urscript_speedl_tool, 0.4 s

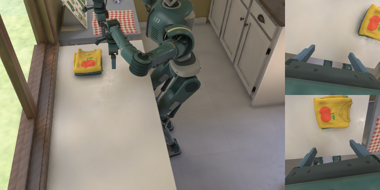R -240 1004 1503, 0 100 0, -26 0 96, 107. L -158 1019 1241, -6 100 -1, -14 0 99, 110. Base. Camera 2053, 0 72 69, 100 0 0

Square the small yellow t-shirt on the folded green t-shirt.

halt
